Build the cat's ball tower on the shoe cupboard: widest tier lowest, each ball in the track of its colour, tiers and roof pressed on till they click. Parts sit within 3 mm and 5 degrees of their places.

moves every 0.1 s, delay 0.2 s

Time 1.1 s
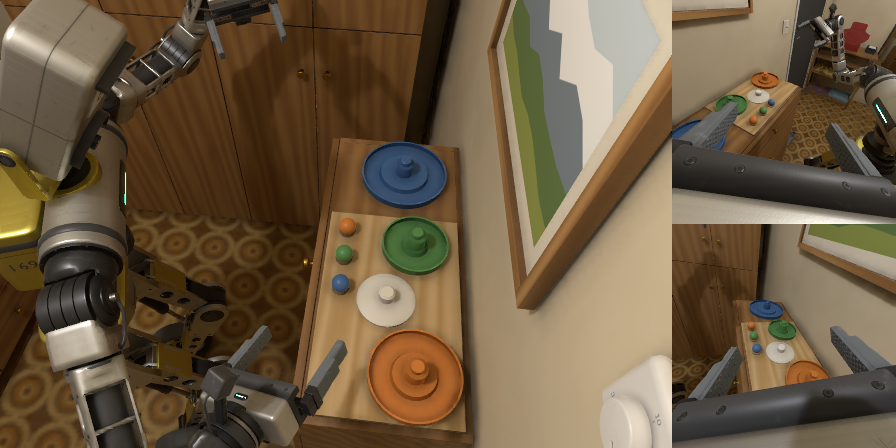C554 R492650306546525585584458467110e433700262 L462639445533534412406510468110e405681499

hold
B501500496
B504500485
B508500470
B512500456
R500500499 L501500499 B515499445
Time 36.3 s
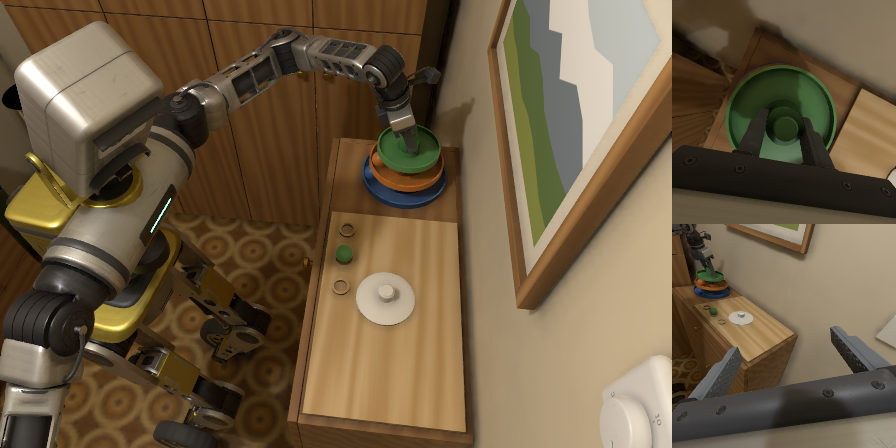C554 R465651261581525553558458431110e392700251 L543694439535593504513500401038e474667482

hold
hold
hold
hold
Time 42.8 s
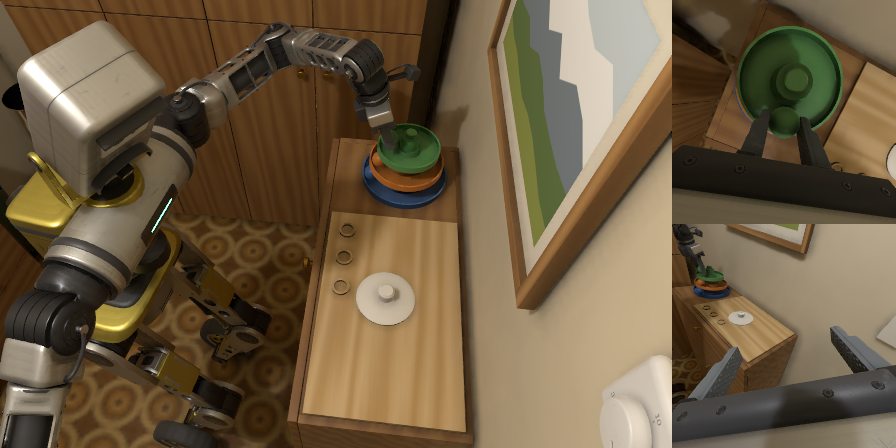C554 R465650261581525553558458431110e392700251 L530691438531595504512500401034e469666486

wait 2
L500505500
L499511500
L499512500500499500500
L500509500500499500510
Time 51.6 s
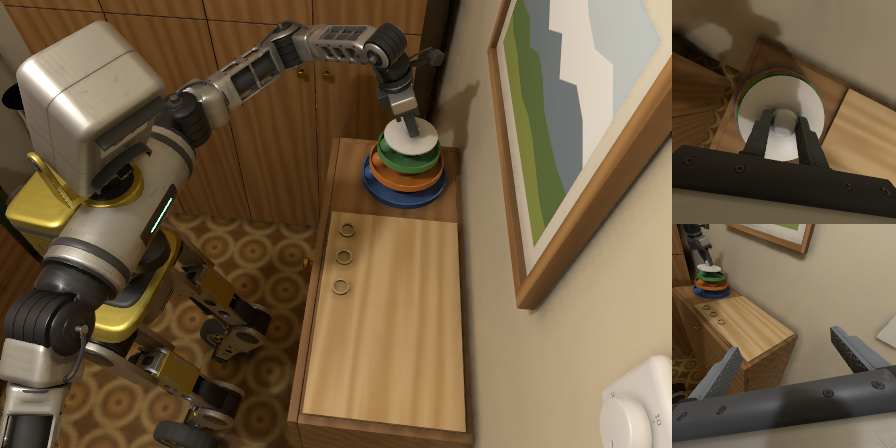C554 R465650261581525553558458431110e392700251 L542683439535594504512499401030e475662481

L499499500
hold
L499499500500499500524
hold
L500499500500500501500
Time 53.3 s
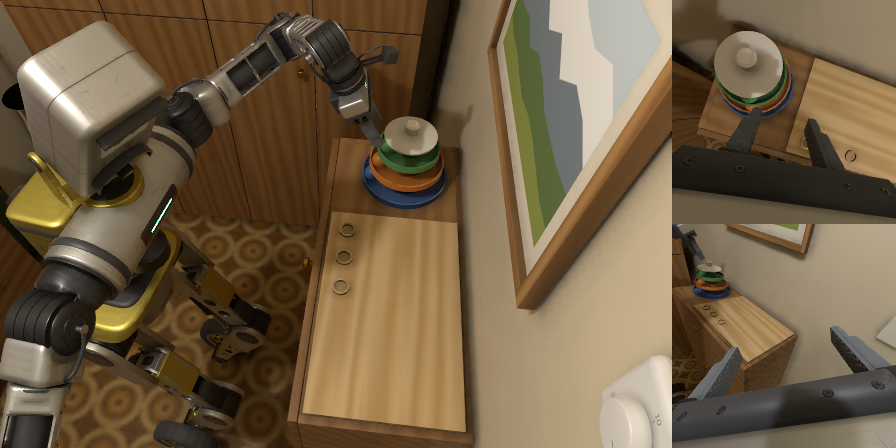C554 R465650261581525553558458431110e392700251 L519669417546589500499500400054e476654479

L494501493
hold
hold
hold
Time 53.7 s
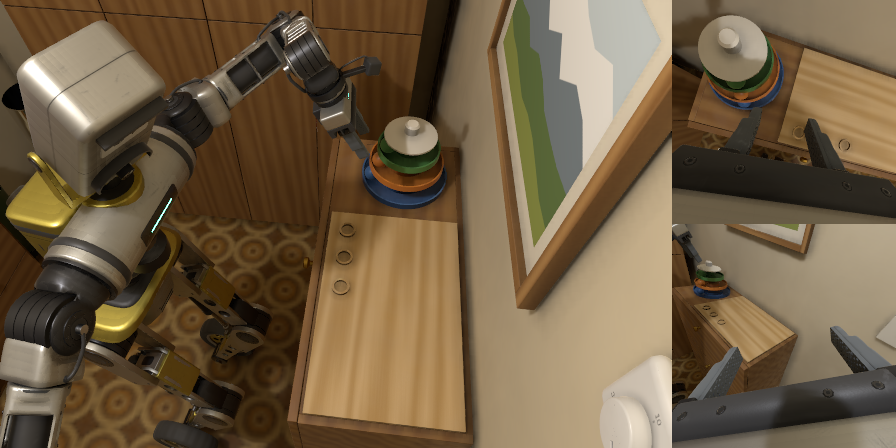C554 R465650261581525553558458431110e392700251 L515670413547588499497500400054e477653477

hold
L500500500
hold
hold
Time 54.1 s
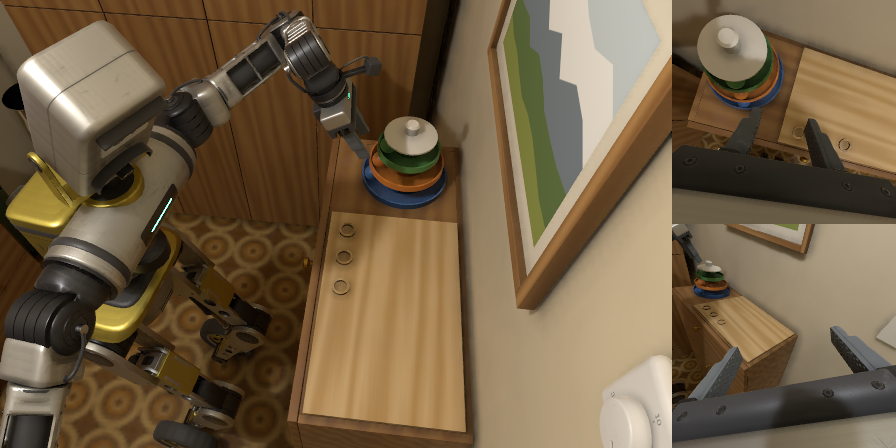C554 R465650261581525553558458431110e392700251 L515670413547588499497500400054e477653477

hold
hold
hold
hold
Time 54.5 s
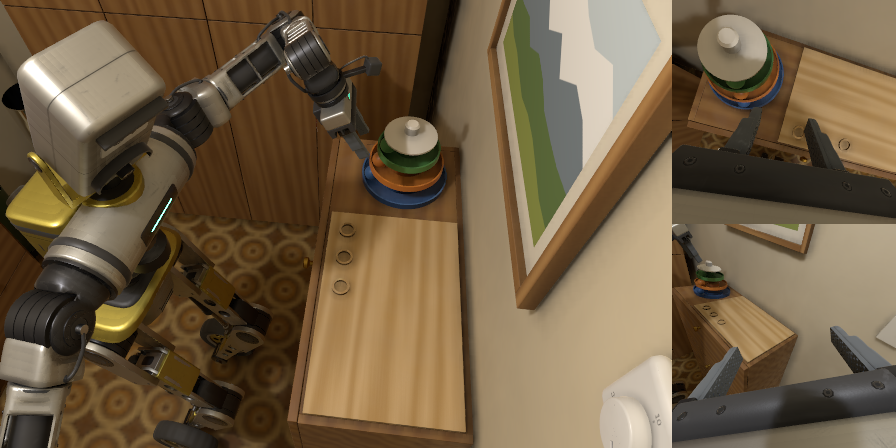C554 R465650261581525553558458431110e392700251 L515670413547588499497500400054e477653477

done
